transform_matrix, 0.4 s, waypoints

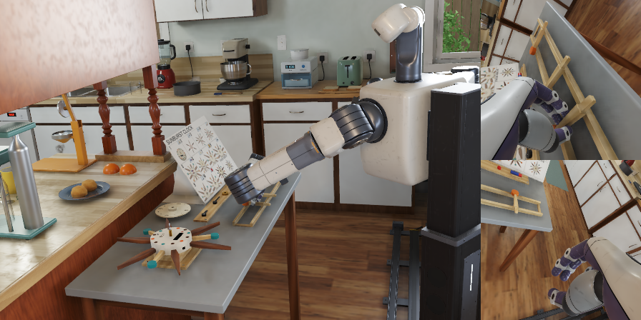R 499 -270 1016, 0 0 -100, 100 1 0, 17, tips 15 31 124, 24 63 126, 6 64 125, -10 40 66, -21 39 60. L 628 144 829, 30 22 -93, -58 81 0, 6, tips 15 -35 124, 24 -56 125, 6 -56 125, -10 -40 65, -21 -39 58. Base. Camera -872 1264 1593, 78 -55 -30, -60 -80 -8
right matrix: -0.006 1.000 0.002 0.499 1.000 0.006 0.003 -0.270 0.003 0.002 -1.000 1.016; gripper: 0.017; thumb: 0.015 0.031 0.124; index: 0.024 0.063 0.126; middle: 0.006 0.064 0.125; ring: -0.010 0.040 0.066; little: -0.021 0.039 0.060
left matrix: -0.754 -0.583 0.304 0.628 -0.542 0.813 0.215 0.144 -0.372 -0.003 -0.928 0.829; gripper: 0.006; thumb: 0.015 -0.035 0.124; index: 0.024 -0.056 0.125; middle: 0.006 -0.056 0.125; ring: -0.010 -0.040 0.065; little: -0.021 -0.039 0.058
base: 0.000 0.000 0.000

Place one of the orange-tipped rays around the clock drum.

right gripper: 0.018
left matrix: -0.753 -0.583 0.304 0.627 -0.542 0.813 0.215 0.148 -0.373 -0.003 -0.928 0.896; gripper: 0.000; thumb: 0.017 -0.052 0.118; index: 0.022 -0.048 0.122; middle: 0.006 -0.048 0.121; ring: -0.010 -0.040 0.061; little: -0.021 -0.039 0.055
